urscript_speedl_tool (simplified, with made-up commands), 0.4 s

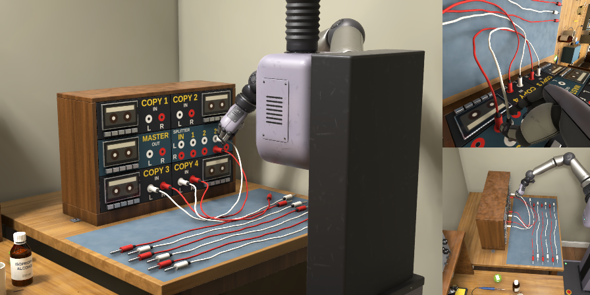R 16 352 1930, -22 71 67, -65 41 -64, 8, tips 13 25 104, 13 54 105, 6 36 58, -8 33 53. Base. Camera 1334, 0 19 98, 100 0 0

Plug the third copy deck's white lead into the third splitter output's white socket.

speedl(in_tool([0.000, 0.000, 0.000, 0.00, 0.00, 0.00]), a=5)
rq_move(255)
set_thumb([-0.002, 0.013, 0.000])
set_index([0.000, -0.019, 0.000])
set_middle([0.000, 0.001, 0.003])
set_ring([0.000, 0.000, 0.003])
set_base([0.000, 0.000, 0.000])
